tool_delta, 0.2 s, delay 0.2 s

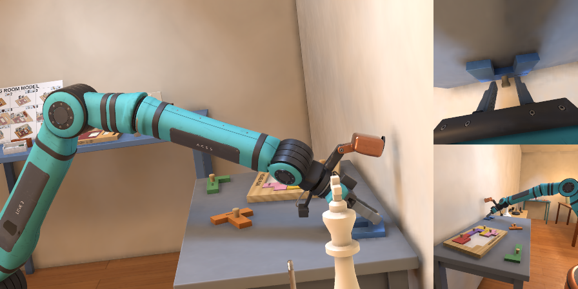R 284 517 1474, 76 66 -1, 1 0 100, 37. Camera 551, -3 20 98, 99 14 0

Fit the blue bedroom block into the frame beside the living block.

R499500499500500500463
